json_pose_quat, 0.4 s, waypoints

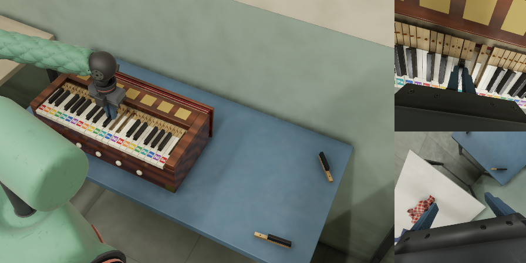R 809 -462 438, 0 0 -100, 35 94 0, 110. L 481 391 156, 0 0 -100, 32 -95 0, 9. Camera -18 -520 1243, 46 46 -76, 72 -69 1
{"right": {"position": [0.809, -0.462, 0.438], "rotation": [0.002, -0.177, -0.984, -0.001], "gripper": 0.110}, "left": {"position": [0.481, 0.391, 0.156], "rotation": [0.000, -0.987, -0.162, 0.000], "gripper": 0.009}}

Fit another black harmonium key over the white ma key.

{"right": {"position": [0.809, -0.462, 0.437]}, "left": {"rotation": [0.000, -0.987, -0.162, 0.001], "gripper": 0.024}}
